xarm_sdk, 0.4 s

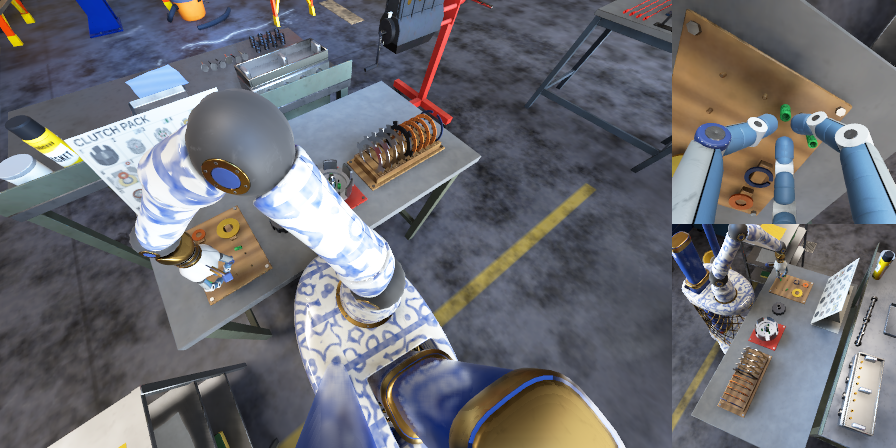R 299 337 62, 0 -1 -100, -13 99 -1, 15, tips 0 -15 147, 14 8 146, -13 8 147. Base. Camera -2 123 689, 42 -21 -88, -45 -89 0
arm.set_servo_cartesian([299.4, 336.6, 62.1, -179.6, -0.3, -172.8])
arm.set_gripper_position(90)
arm.move_thumb(0.0, -15.4, 146.5)
arm.move_index(13.6, 8.0, 146.4)
arm.move_middle(-13.0, 8.0, 146.7)
base.move(0.0, 0.0, 0.0)

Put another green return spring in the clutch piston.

arm.set_servo_cartesian([299.8, 337.1, 56.9, -180.1, -0.3, -172.7])
arm.set_gripper_position(120)
arm.move_thumb(0.0, -18.4, 146.5)
arm.move_index(15.6, 9.0, 146.4)
arm.move_middle(-16.0, 9.0, 146.7)
base.move(-0.1, 0.1, 0.0)
